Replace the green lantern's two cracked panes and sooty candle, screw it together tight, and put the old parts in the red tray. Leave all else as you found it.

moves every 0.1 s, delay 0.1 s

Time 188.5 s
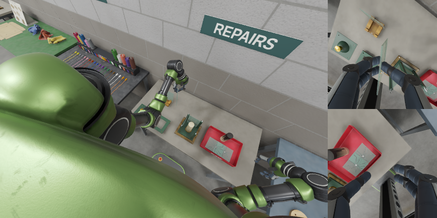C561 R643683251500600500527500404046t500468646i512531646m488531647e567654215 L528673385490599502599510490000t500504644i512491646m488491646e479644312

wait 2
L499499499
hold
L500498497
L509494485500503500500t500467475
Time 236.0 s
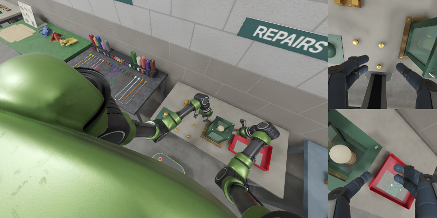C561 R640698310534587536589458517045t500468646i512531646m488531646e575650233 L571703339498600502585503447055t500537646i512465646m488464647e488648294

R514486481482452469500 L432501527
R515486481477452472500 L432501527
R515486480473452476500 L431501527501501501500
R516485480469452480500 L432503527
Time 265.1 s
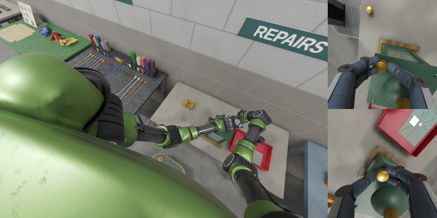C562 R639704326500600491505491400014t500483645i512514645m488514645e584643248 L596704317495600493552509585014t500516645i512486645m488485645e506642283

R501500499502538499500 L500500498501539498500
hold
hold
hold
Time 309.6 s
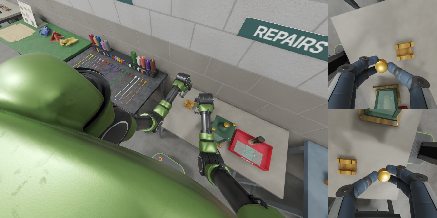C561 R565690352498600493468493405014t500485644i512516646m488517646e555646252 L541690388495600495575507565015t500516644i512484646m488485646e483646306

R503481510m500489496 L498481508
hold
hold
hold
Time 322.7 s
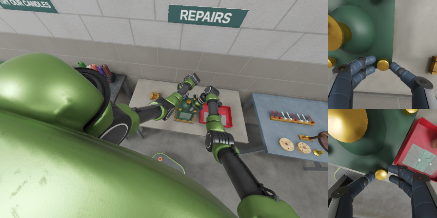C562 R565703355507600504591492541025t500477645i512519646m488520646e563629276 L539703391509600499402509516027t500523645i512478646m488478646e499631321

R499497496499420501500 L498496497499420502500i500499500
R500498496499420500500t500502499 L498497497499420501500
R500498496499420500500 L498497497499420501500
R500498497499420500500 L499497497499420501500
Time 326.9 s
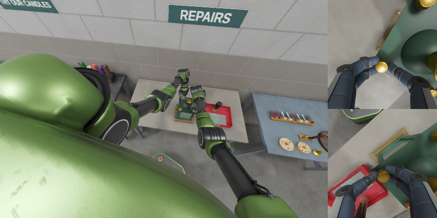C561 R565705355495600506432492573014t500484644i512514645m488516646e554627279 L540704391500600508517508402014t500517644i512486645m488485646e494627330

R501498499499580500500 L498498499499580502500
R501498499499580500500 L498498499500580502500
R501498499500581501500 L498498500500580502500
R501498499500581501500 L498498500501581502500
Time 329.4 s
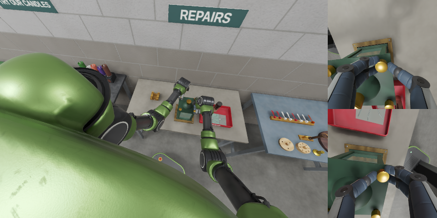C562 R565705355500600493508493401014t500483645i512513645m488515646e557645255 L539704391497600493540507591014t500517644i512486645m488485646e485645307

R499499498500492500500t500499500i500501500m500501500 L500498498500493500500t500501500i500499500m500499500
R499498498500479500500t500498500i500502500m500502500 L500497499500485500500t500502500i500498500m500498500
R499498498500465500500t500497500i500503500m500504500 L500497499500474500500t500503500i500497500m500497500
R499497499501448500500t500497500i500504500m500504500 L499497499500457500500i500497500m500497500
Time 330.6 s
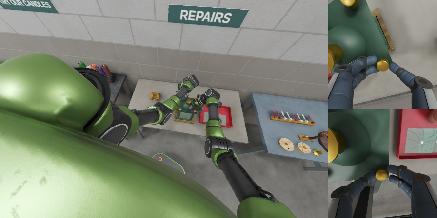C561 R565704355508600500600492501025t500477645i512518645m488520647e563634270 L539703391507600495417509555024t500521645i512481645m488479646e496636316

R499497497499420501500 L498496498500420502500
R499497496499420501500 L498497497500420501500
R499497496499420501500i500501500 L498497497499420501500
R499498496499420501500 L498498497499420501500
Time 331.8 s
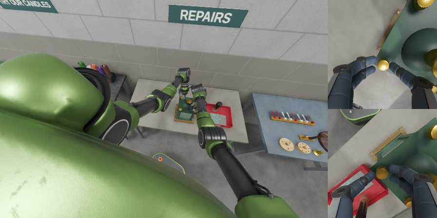C562 R565703355493600505420491559028t500477646i512522646m488522647e554628277 L539703391497600508534508406025t500522645i512480645m488479646e493628328

R501501498500420498500 L501500498499420499500
R501501498501420499500 L501500498499420499500
R501500499501420499500 L501501498500420499500
R501501499501420499500 L501501498500420499500
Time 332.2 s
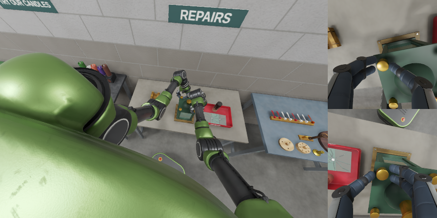C561 R565704355492600498402492480028t500477646i512522646m488522647e553638266 L539703391492600503593508463025t500522645i512480645m488479646e486637320

R501501500502422499500 L501501499501422499500
R501501500502433499500 L501501499501428498500
R502501500502447499500 L501501500502439498500
R501500500502466499500 L502500500502458498500
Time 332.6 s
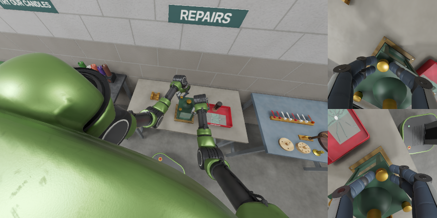C561 R565704355496600493448491415028t500477646i512522646m488522647e555644258 L539704391492600496590509542025t500522645i512480645m488479646e483643311

L501500500501476499500
L501499499t500501500i500499501m500499500
Li500498501
hold
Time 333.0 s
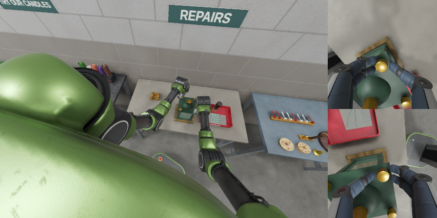C561 R565705356499600493474493404028t500477646i512522646m488522647e556645256 L539704391496600495569507572025t500522645i512480645m488479646e483645308

Lt500501500m500499500
Rt500505500i500497500m500496500 Lt500497500i500503500m500504500
R500499499500503500500i500496500m500495500 L500499499500503500500i500504500
R500499499500507500500t500505500i500496500m500495500 L500499499500507500500t500496500m500504500
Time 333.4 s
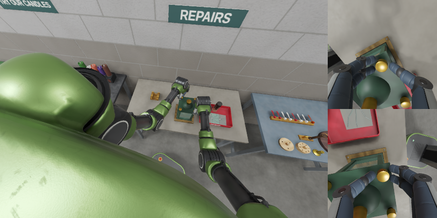C561 R566705355499600493475493403025t500479646i512521646m488520647e556645255 L540704391495600495569507572024t500521645i512480646m488480646e483645308

R501499499500515500500t500504500i500496500m500496500 L500499499500520500500t500496500i500504500m500504500
R501499499500526500500t500502499i500499500m500499500 L500499498500535500500t500499500i500501500m500501500
R501499498500543500500t500508497i500496499m500495498 L500499497500552500500t500494498i500504499m500505499
R501499498500559500500t500513494i500492497m500491496 L500499497500565500500t500488495i500508497m500509497
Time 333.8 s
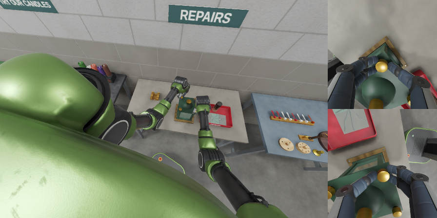C561 R566705355497600493459493409018t500482646i512517646m488517647e555644256 L539704391494600496583507556019t500519645i512483646m488483646e483644309

R501499498500571500500t500515493i500490496m500488495 L500499497500574499500t500485494i500511496m500511496
R501499497500577499500t500515494i500491497m500488496 L500499497500578499500i500508497
R500498497500580499500 L500498497500580499500t500485494i500508497
R500498498500580498500 L499498497500580499500
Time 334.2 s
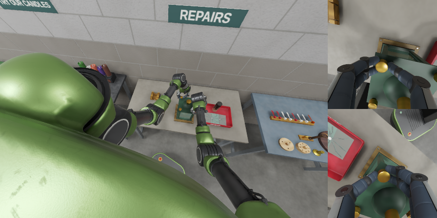C562 R565705355492600496410491458014t500484644i512515645m488516646e553641261 L539705391492600501598508485015t500517644i512486645m488485646e484641315

R500498498500580498500 L499498498499580499500
R500498498500580498500 L499498498499580499500m500510496
R500498498500580499500 L498498498498581500500
R500498499499580499500 L498498498499581500500
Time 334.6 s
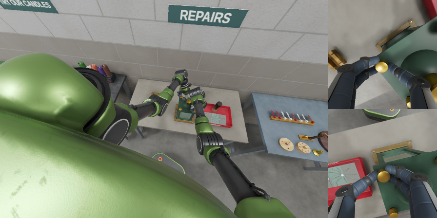C561 R565705355493600503408492539014t500484644i512515645m488516646e553633273 L539705391496600507555508417014t500517644i512486645m488485646e490632326

R500498499499580500500 L498498499499580501500
R500498499499581500500 L498498499499580501500
R500498499499581500500 L498498499499580502500
R500498499499581501500 L498498499499581502500
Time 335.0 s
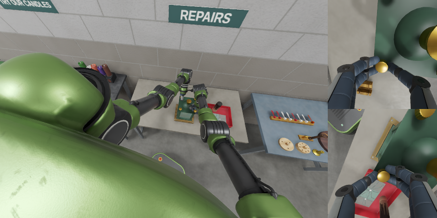C561 R565705355498600507467492594014t500484644i512514645m488516646e556621285 L540705391503600508476508403014t500517644i512486645m488486646e498622333

R500498499500581501500 L498498499500581502500
R500498499500581501500 L498498500500581502500
R501498499500581501500 L499498500501581501500
R501498499501581501500 L499498500501581501500
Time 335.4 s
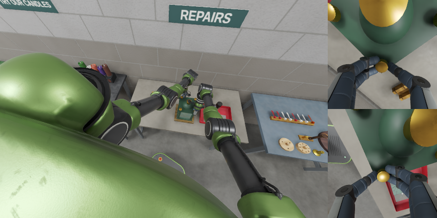C561 R565705355505600506547492588014t500484645i512514645m488515646e561618286 L539705391508600503412508453014t500517644i512486645m488486645e503620331

R501498500501581502500 L499498500502581501500
R501498499501581502500 L500498500502580502500
R502498499501581502500 L500498500503580502500
R502498499501581501500 L501498500502581501500
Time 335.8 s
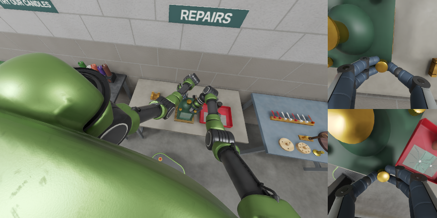C562 R565705355509600501597491524014t500483645i512514645m488515646e564629276 L540705391508600496406509534014t500517644i512486645m488486645e499631320

R502498499502581501500 L501498500502581501500
R502498499502581501500 L501498500502581500500
R502498499502581501500 L501498499503580500500
R502498499503580500500 L501497499503578499500
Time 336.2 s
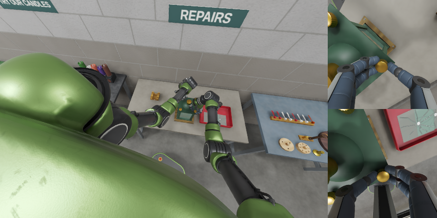C562 R565705355507600494583491444014t500483645i512514645m488515646e562639264 L540705390503600491463509592014t500517644i512486645m488486645e492640311

R502498499503573500500 L501497500503567499500
R501498499503562500500 L501497500503553499500
R501498500503543500500 L501497500502534499500
hold
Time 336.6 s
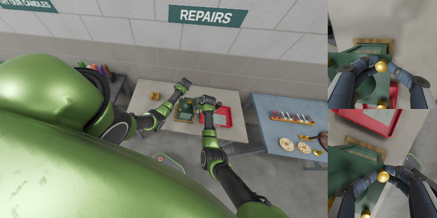C562 R565705355502600491523491403014t500483645i512513645m488515646e559644256 L539705391497600492530508595014t500517644i512485645m488485646e486644307

L501498500501508499500
Lt500487495i500510496
Rt500510497i500497499m500492497 L500498499
Rt500509497
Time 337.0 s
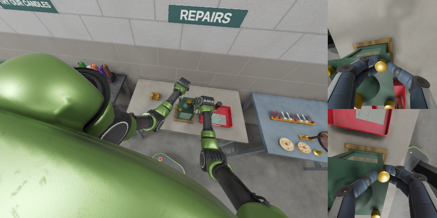C561 R565705355501600493509493401014t500484645i512514645m488516646e557644256 L539705391497600494540507591014t500516644i512485645m488485646e485645307

Ri500496498
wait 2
R500498499500498500500t500504498i500497499m500495498 L500498499500497500500t500494498i500505498m500506498
R500498499500493500500t500499500i500500501m500499500 L500498499500493500500t500499500i500501500m500501500
R500498498500480500500t500498500i500501500m500501500 L499497499500485500500t500501500i500498500m500499500
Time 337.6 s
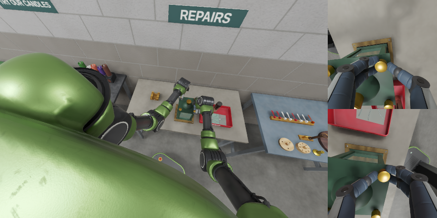C561 R565705356501600493510493401015t500483645i512515646m488517646e557644256 L539705391498600494539507592015t500517644i512485645m488484646e485645307

R500497498500465500500t500497500i500503500m500503500 L499497499500474500500t500503500i500497500m500498500
R499497498500448500500t500497500i500504500m500504500 L499497499500457500500t500503500i500497500m500497500
R499497498500435500500t500497500m500504500 L499497499500441500500
R499498498500426501500 L499497499500429501500t500501500
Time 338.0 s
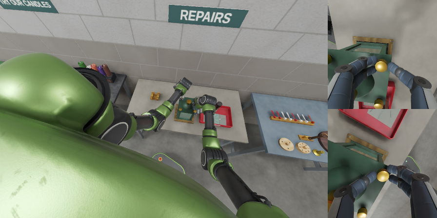C561 R566704355504600493544492411022t500480645i512518646m488520647e559644257 L539704391500600492511508599021t500520644i512482646m488481646e486644307

R499497499501422501500i500501500 L499496499501423501500t500502500i500498500m500498500
R499496499501420502500 L499496499501421501500i500497501m500498500
R499496499501420502500 L499496499501420501500t500502501m500498500
R499496498500420502500 L498496499501420501500t500502501
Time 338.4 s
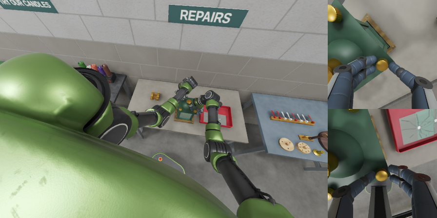C561 R565704355508600497595491470026t500478645i512520646m488522647e562639265 L539704391505600493438508578025t500522645i512479646m488479646e492640312

R499496497500420501500 L498496499501420501500
R499496497499420501500 L498496498500420501500i500499500
R499496497499420501500 L498496498500420501500
R499497497499420501500t500502499 L498496498499420501500
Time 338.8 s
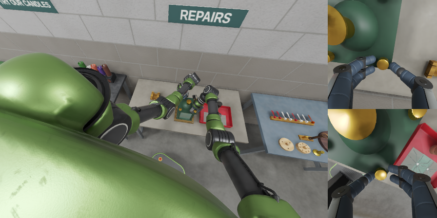C562 R566704355507600504586492550027t500477645i512520646m488522647e563629276 L539703391509600500401509506028t500523645i512478647m488478646e499631321

R500497496499420501500 L499497497499420501500
R500497496499420501500 L499497497499420501500
R500497497499420500500t500503500 L499498497499420501500
R500498497499420500500 L499498497499420501500
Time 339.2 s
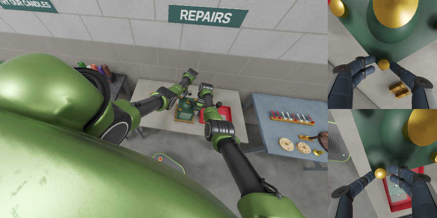C562 R566703355501600508521492598026t500477645i512520646m488522647e561620285 L539703391506600506429509430028t500523646i512478647m488478646e501622330

R500498497499419499500t500502500 L499498496498419500500
R501498497499419499500t500502499 L500498496499419500500
R501498497499419499500 L500498497499419499500
R501499497499420499500 L500498497499420499500
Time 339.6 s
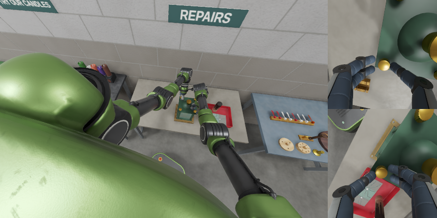C562 R566703355495600507441492581025t500479645i512520646m488522647e556623282 L539703391499600508504508400029t500524646i512478647m488478646e497623331

R501500498500420499500 L501499497499420499500
R501501498500420499500 L501500497499420499500
R501501498500420499500t500499501 L501501497499420499500
R501501498501420498500 L501501498499420499500
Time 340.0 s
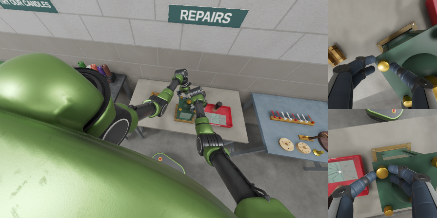C562 R565703355491600501401491510024t500480644i512520646m488522647e553633272 L539703391493600506577509436029t500524646i512478647m488478646e489633324

R501501498501420499500t500498501i500501500 L501501498500420498500
R501501498501420499500t500498500i500502500 L501500498500420499500
R501501499501422499500 L501501498501421499500
R502501500502433499500 L501500499501428499500
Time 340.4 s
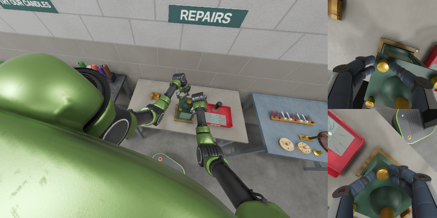C561 R565704355494600494426491433027t500478645i512521646m488522647e554641261 L539704391491600498599509514029t500524646i512478647m488478646e484641315

R502501501502447499500 L502501500501439498500
R501500501502466500500 L502500500502458498500
R501500500
hold
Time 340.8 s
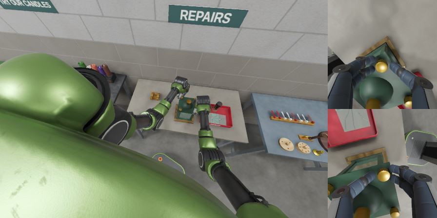C561 R565705356498600493471492405028t500477645i512522646m488522647e556644257 L539704391495600495573507568029t500524646i512478647m488478646e483644309

L500499499500496500500
hold
L500499498
hold
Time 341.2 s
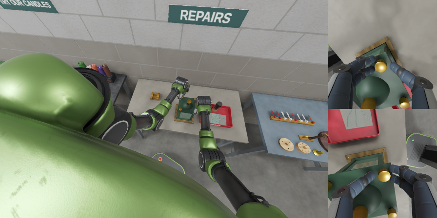C561 R566705356498600493475493403028t500477645i512522646m488522647e556644256 L540704391495600495568507573029t500524646i512478647m488478646e483645308

Rt500503501i500497501m500495500 Lt500495500i500504500m500504500
R500499498500501500500t500504501i500496501 L500499498500501500500i500505500m500505500
R499499498500502500500t500504500i500496500m500495500 L500499498500502500500t500495500i500505500
R499499498500504500500t500506500i500494500m500499500 L500499498500504500500t500495500i500505500m500505500
R500499498500508500500t500504499i500497499m500496499 L500499498500509500500t500497499i500503499m500502499
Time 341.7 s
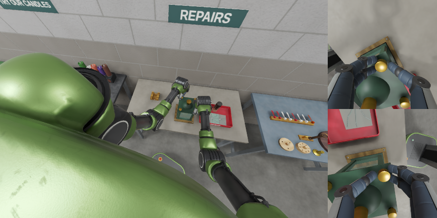C561 R566705356498600493474492404021t500480646i512519647m488519647e556644256 L540704391495600495569507572020t500519646i512482647m488482647e483645308

R500499498500516499500t500512495i500491496m500490496 L500499498500521500500t500488495i500509497m500509497
R501499498500526499500t500521489i500484493m500482493 L500499498500535500500t500479489i500516493m500516493
R501499498500543500500t500521489i500484493m500483493 L500499497500552500500t500474486i500519491m500520491
R501499497500559500500i500486494 L500499497500565500500t500473485i500520491m500522490
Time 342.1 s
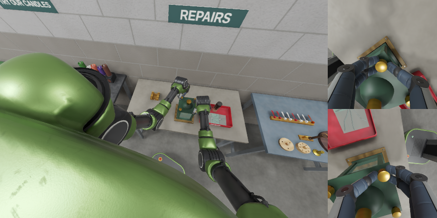C562 R566705355497600493462492408014t500484644i512515645m488516646e555644256 L539704391494600495580507560014t500516645i512485646m488484646e483644309

R500498497500571500500t500521489i500484493m500481492 L499498496500574499500t500473485
R500498497501577499500t500518491i500486495m500483493 L499498496500578499500
R500498498501579498500t500521489i500485494m500481492 L499498497500580498500
R500498498500580498500t500524487i500482492m500478490 L498498497499580499500
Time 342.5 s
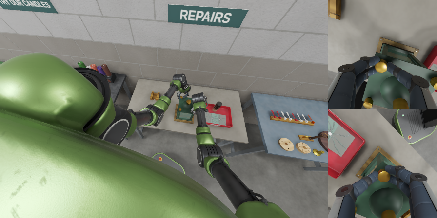C562 R565705355492600496414491450013t500485644i512514645m488516646e553641261 L539705390492600501599508494012t500515644i512486645m488485646e484641315

R500498498499580498500t500525486i500481491 L498498498499580499500
R500498499499580499500m500477490 L498498498499580499500
R499498499499580499500 L498498498499581500500
R499498499499580499500 L497498499499581500500
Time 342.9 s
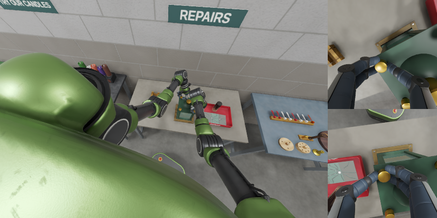C561 R565705355492600503405492530012t500486643i512514645m488516646e553633273 L539705391495600507563508423012t500515644i512486645m488485646e490632326

R499498499499580499500 L497498499499580501500
R500498499499580500500 L497498500499580501500
R500498499499581500500 L497498500499580501500
R500498499499581501500 L497497500499581502500
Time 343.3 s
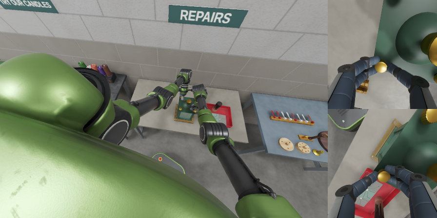C561 R565705355497600508458492590012t500485643i512513645m488516646e556622284 L540705391502600509485509402012t500515644i512486645m488485646e498622333

R500498499499581501500 L498498500499581502500
R500499499499581501500 L498498500500581502500
R501499499500581502500 L499497500500581502500
R501499498500581502500 L499497500501580501500
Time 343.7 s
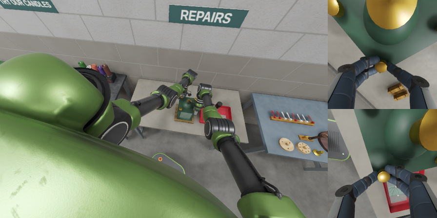C561 R565705355504600507538492592012t500485643i512513645m488515646e561619286 L539705391507600504417508445012t500515644i512486645m488485646e503621331

R502498499501581502500 L500497500501580501500
R501498499501581502500 L500498501502580501500
R502497499501581502500i500483493 L501498501502581501500
R501497499501581502500 L501498500502581501500
